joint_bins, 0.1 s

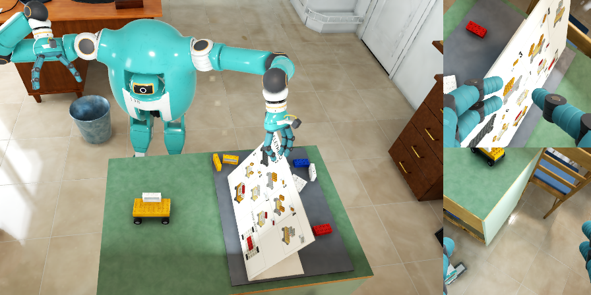R joints 45 84 32 141 -68 101 -69, 306 -260 1193, 57 29 -77, 68 -69 25, 126, tips 0 -75 146, 12 74 147, -12 74 147. L joints 93 89 -53 80 -99 94 -35, 547 510 1181, 40 20 -89, 65 -75 12, 29, tips 0 24 145, 12 -22 147, -12 -23 147. Torso joints 468. Base. Camera 1227 301 1964, -66 3 -75, -4 100 8

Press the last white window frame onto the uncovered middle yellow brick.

128 128 128 128 128 128 128 255 128 128 128 128 128 128 128 128 128 124 134 128 123 129 126 107 60 128 128 128 128 128 128 128 128 128 128 128 128 128
